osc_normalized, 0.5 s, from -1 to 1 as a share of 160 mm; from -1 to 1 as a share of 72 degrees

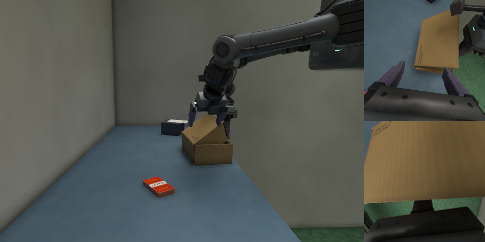R 478 -8 91, 1 26 -96, 6 -96 -26, 0. L 586 101 172, 8 -57 -82, -99 -14 0, 94. Base. Camera 723 914 325, -6 -98 -18, -100 6 3

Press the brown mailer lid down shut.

[0.000, 0.000, 0.000, 0.000, 0.000, 0.000, 0.97, 0.066, -0.258, 0.012, 0.000, 0.000, 0.000, -1.00, 0.000, 0.000, 0.000]
